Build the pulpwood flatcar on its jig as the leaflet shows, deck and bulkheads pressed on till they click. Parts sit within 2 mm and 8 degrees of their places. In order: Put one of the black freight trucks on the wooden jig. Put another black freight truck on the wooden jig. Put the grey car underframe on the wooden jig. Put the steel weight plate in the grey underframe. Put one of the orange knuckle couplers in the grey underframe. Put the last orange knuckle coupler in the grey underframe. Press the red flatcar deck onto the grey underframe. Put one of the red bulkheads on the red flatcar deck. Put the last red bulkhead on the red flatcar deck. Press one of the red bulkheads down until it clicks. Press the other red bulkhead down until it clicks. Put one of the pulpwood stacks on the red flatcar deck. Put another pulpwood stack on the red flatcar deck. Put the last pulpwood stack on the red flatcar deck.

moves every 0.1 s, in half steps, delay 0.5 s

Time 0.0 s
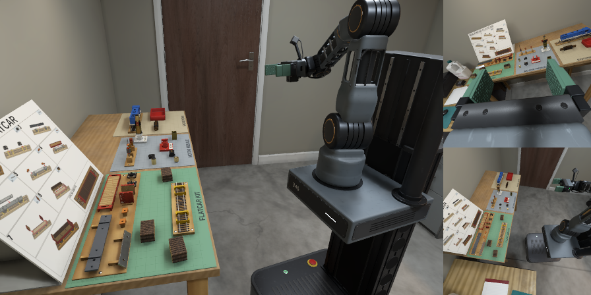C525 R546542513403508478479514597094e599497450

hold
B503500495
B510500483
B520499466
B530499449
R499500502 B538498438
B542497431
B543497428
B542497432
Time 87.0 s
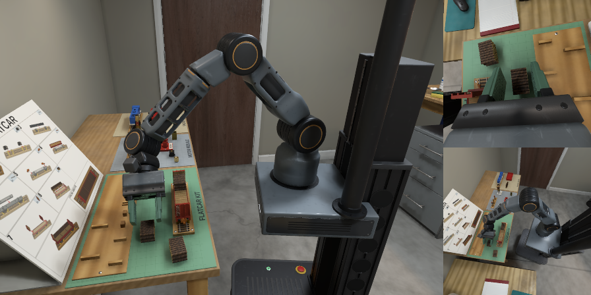C525 R459605379516564425402500479046e512518436

R500516500
hold
hold
R500500500500500500475
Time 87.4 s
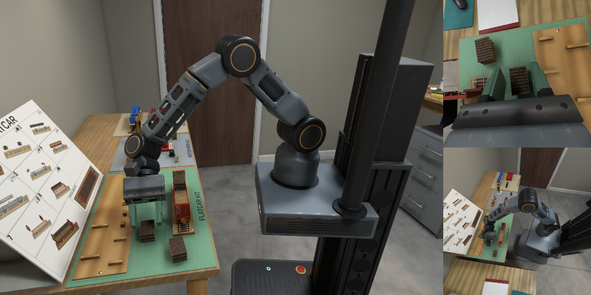C525 R459609379516564425402500479046e511519436

hold
hold
hold
hold
hold
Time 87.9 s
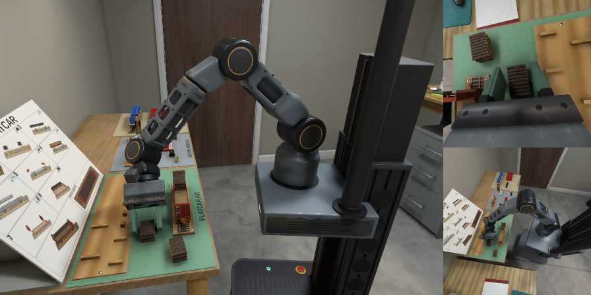C525 R459612379516565426402501479046e509521435

hold
hold
R500480500
R500454500
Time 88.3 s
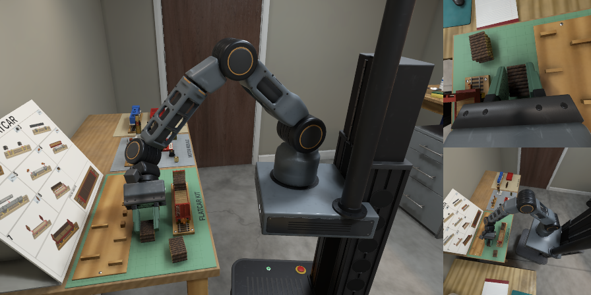C525 R459612379517565426402501479032e509521435

R502424501
R502406501
R504394505
R506390506
R509390508
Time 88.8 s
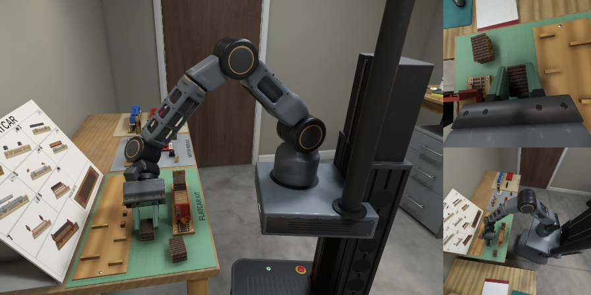C525 R459608379517565426402501479031e511519436

R515394513
R525400524
R538414534498502499500
R554458547498504499500
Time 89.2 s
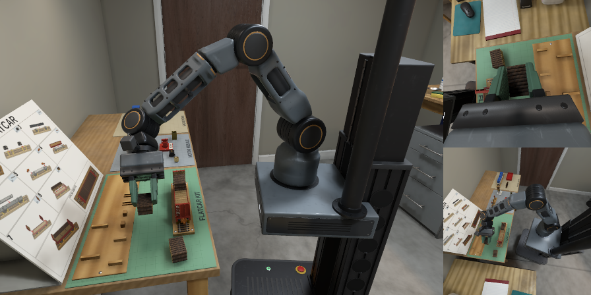C525 R460590380516565426402500479031e518513438

R562506557
R553554549500502500500
R536588534
R518608520500500500500
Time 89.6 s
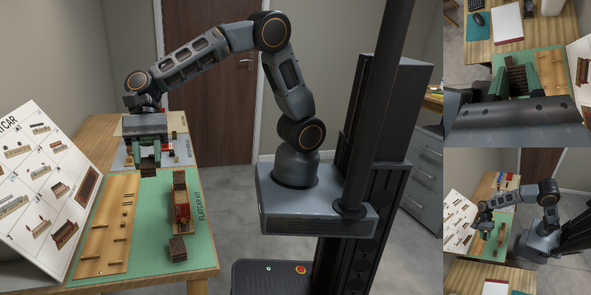C525 R464568383516565426402500479031e529505442

R511608513
R508600507
R505590503
R501568503
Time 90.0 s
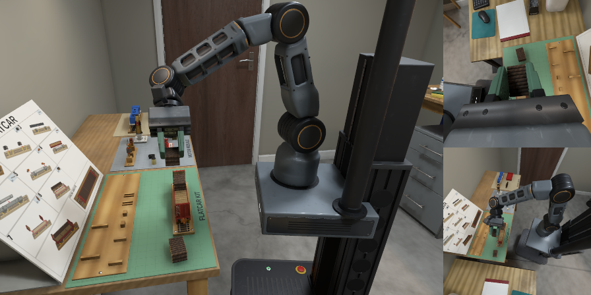C525 R476574394514564425402500482031e540501447

R501544503
R500520500
R500508500
R500500500
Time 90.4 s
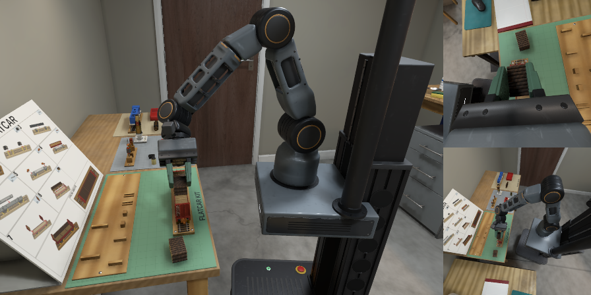C525 R478595396514564425402500481031e530505446

hold
hold
hold
R500502496
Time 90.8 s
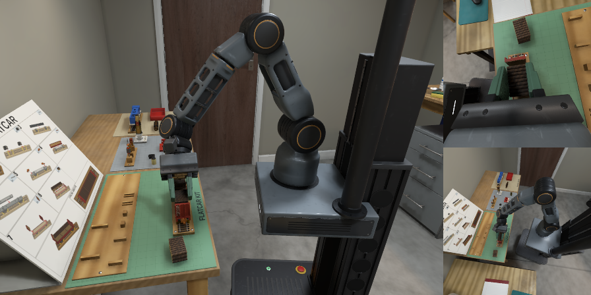C525 R478601396514564425402500481031e526507445

R502506489502500501500
R502510489
R501510494
R501506498
R500502500500500500510
R500500500
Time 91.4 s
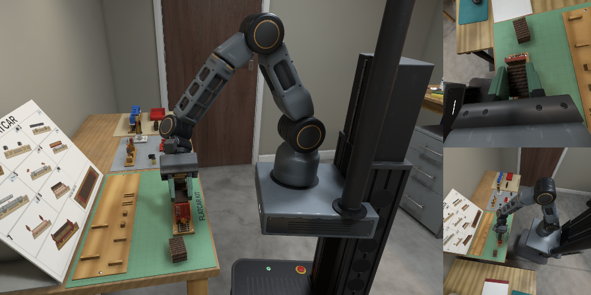C525 R478602395514565425402500481031e526507444

hold
hold
hold
hold
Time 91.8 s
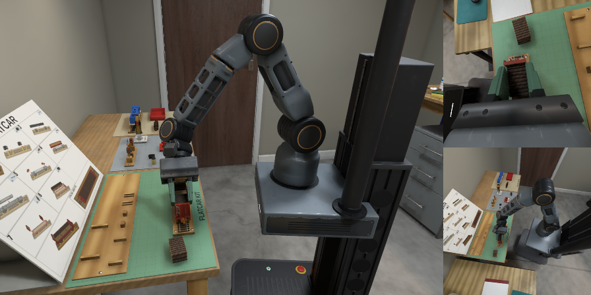C525 R478603394514565425402500481031e525507444

R500480500
R500458496500500500505
R503446474504498500500
R504450445511494502500
R506470418519490504500
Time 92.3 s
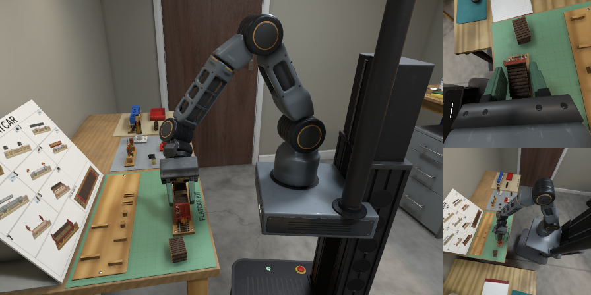C525 R478603394514565425402500481041e525507444

R507490407524488507500
R507510407527486506500
R505522415527486506500
R505544431518492506500
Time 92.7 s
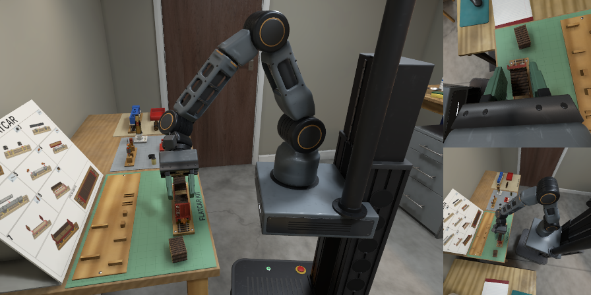C525 R478595391515567427402500481041e532504443

R504558449
R502556473500500500500
R501540491
R500520500
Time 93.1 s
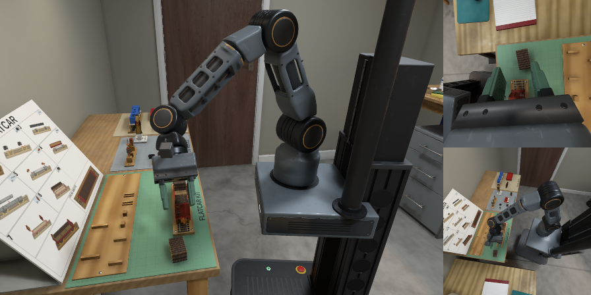C525 R480594372518579441404500472046e531507433

hold
R500502500
R500500500
R500502500
